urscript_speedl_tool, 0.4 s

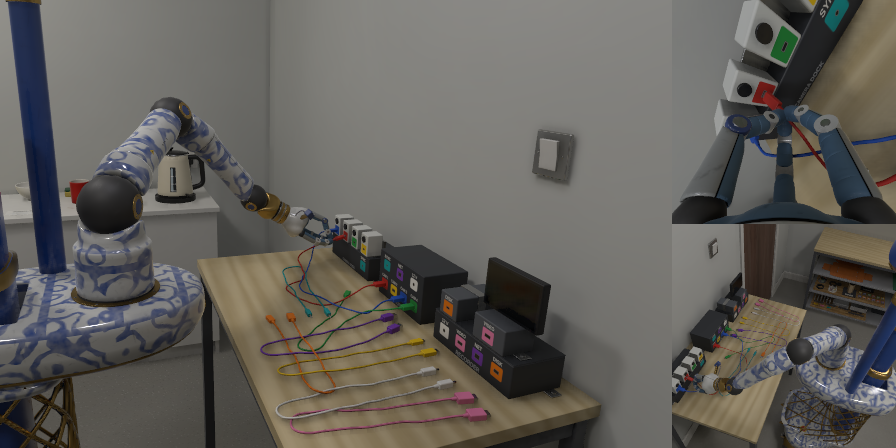R -4 469 1503, 83 51 24, -49 86 -14, 0, tips 0 -5 145, 8 3 147, -5 4 148. Base. Camera 547, 1 27 96, 100 -4 0

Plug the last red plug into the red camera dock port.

speedl(in_tool([0.006, -0.010, -0.009, 0.30, -0.15, -0.07]), a=5)
rq_move(255)
set_thumb([0.000, 0.000, 0.000])
set_index([0.000, 0.000, 0.000])
set_middle([0.001, -0.001, -0.002])
set_base([0.000, 0.000, 0.000])
